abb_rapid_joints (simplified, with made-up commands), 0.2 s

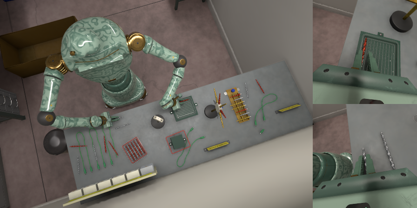R joints 100 29 -140 104 -18 7 -96, 420 -57 16, 1 67 -74, 100 -1 0, 9. L joints 58 55 -75 98 82 -132 2, 453 450 36, 1 67 -74, 100 0 1, 16. Torso joints 303. Base. Camera 672 162 1463, -18 7 -98, 31 95 1
T_ROB_R: MoveAbsJ [100.2,29.2,-140.0,103.5,-17.8,7.4,-96.5], v10, fine, tool0;
T_ROB_R: g_MoveTo 8.7;
T_ROB_L: MoveAbsJ [58.4,54.8,-75.1,97.9,82.2,-131.6,2.0], v10, fine, tool0;
T_ROB_L: g_MoveTo 15.7;
Set_torso [303.1];
Set_base [0.0,0.0,0.0];

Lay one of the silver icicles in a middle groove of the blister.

T_ROB_R: MoveAbsJ [100.2,28.9,-140.0,103.4,-17.7,7.4,-96.4], v10, fine, tool0;
T_ROB_R: g_MoveTo 5.6;
T_ROB_L: MoveAbsJ [58.4,54.9,-75.1,98.1,82.0,-131.5,1.7], v10, fine, tool0;
T_ROB_L: g_MoveTo 21.7;
Set_base [0.0,-0.1,0.0];
